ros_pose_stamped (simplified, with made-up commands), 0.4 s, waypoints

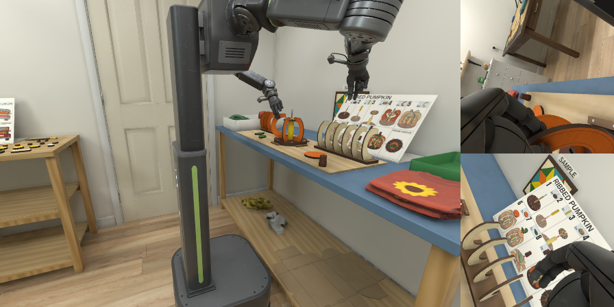R 487 -212 1062, 0 0 -100, 86 52 0, 44, tips 13 11 104, 20 68 105, 5 68 106, -9 34 55, -18 33 50. L 414 174 951, 30 -29 -91, 53 84 -10, 0, tips 13 -32 104, 20 -44 105, 6 -45 105, -9 -36 47, -18 -35 43. Base. Camera -237 -845 1088, 33 90 -28, 94 -35 -1
right_pose: {position: {x: 0.4872, y: -0.2123, z: 1.0621}, orientation: {x: -0.491, y: -0.871, z: 0.001, w: 0.001}}
right_gripper: {position: 0.0442}
right_thumb: {thumb_x: 0.0126, thumb_y: 0.0110, thumb_z: 0.1044}
right_index: {index_x: 0.0201, index_y: 0.0677, index_z: 0.1053}
right_middle: {middle_x: 0.0049, middle_y: 0.0680, middle_z: 0.1055}
right_ring: {ring_x: -0.0086, ring_y: 0.0336, ring_z: 0.0554}
right_little: {little_x: -0.0183, little_y: 0.0325, little_z: 0.0505}
left_pose: {position: {x: 0.4142, y: 0.1745, z: 0.9515}, orientation: {x: 0.258, y: 0.942, z: -0.104, w: 0.186}}
left_gripper: {position: 0.0000}
left_thumb: {thumb_x: 0.0126, thumb_y: -0.0324, thumb_z: 0.1037}
left_index: {index_x: 0.0198, index_y: -0.0445, index_z: 0.1054}
left_middle: {middle_x: 0.0056, middle_y: -0.0446, middle_z: 0.1054}
left_ring: {ring_x: -0.0088, ring_y: -0.0357, ring_z: 0.0471}
left_little: {little_x: -0.0182, little_y: -0.0349, little_z: 0.0426}
base: {forward: 0.0000, left: 0.0000, turn_left: 0.000}

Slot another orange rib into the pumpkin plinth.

right_pose: {position: {x: 0.4870, y: -0.2123, z: 1.0622}, orientation: {x: -0.491, y: -0.871, z: 0.001, w: 0.000}}
right_gripper: {position: 0.0444}
right_thumb: {thumb_x: 0.0125, thumb_y: 0.0111, thumb_z: 0.1044}
right_index: {index_x: 0.0200, index_y: 0.0677, index_z: 0.1050}
right_middle: {middle_x: 0.0049, middle_y: 0.0679, middle_z: 0.1055}
right_ring: {ring_x: -0.0087, ring_y: 0.0344, ring_z: 0.0547}
right_little: {little_x: -0.0181, little_y: 0.0325, little_z: 0.0505}
left_pose: {position: {x: 0.4136, y: 0.1751, z: 0.9421}, orientation: {x: 0.258, y: 0.942, z: -0.104, w: 0.186}}
left_thumb: {thumb_x: 0.0185, thumb_y: -0.0666, thumb_z: 0.0836}
left_index: {index_x: 0.0150, index_y: -0.0252, index_z: 0.0953}
left_middle: {middle_x: 0.0031, middle_y: -0.0258, middle_z: 0.0926}
left_ring: {ring_x: -0.0089, ring_y: -0.0359, ring_z: 0.0469}
left_little: {little_x: -0.0179, little_y: -0.0349, little_z: 0.0425}
base: {forward: 0.0000, left: 0.0001, turn_left: 0.000}
